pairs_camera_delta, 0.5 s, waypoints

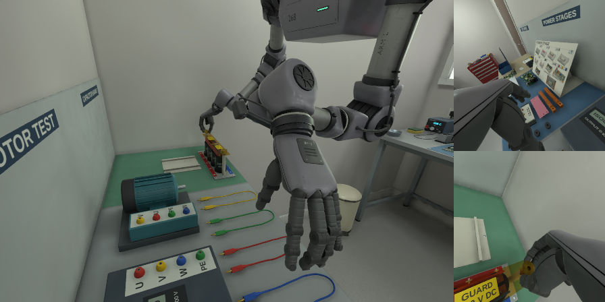R -113 -116 1200, -2 92 39, -86 -22 46, 20, tips 15 29 124, 22 65 125, 5 64 125, -12 43 56, -28 40 50. L 74 113 313, -21 92 32, -26 -37 89, 96, tips 15 12 123, 26 -105 124, 5 -106 125, -16 -106 122, -40 -102 103. Base. Camera 499, 2 -92 -39

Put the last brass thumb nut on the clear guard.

R: position x=+0 y=+1 z=+0 rotation rx=-1.0 ry=+33.4 rz=+14.3 grip=-14 thumb thumb_x=+4 thumb_y=+31 thumb_z=-13 index index_x=-1 index_y=-17 index_z=-6 middle middle_x=+0 middle_y=-16 middle_z=-7 ring ring_x=+0 ring_y=+0 ring_z=+0 little little_x=+0 little_y=-1 little_z=+1 | L: position x=+0 y=+0 z=+0 | base forward=+0 left=+0 turn_left=+0.0
